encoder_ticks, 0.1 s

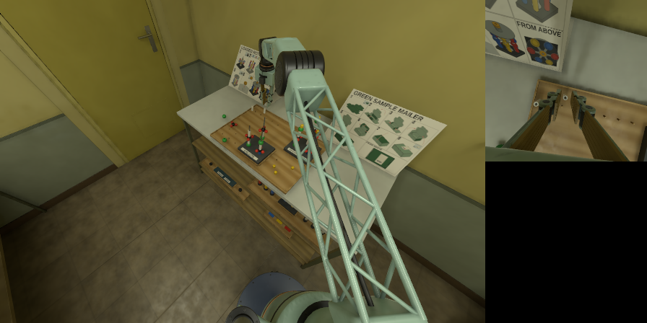R joints -29 74 33 -6 68 45, 1031 524 92, 12 -4 -99, -23 -97 1, 26. Torso joints 163. Base. Camera 47 241 784, 54 25 -80, 42 -91 0
1716,2893,2425,1982,2818,2557,26,163,0,0,2048

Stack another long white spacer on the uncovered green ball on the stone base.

1716,2886,2446,1980,2796,2559,26,163,0,0,2048
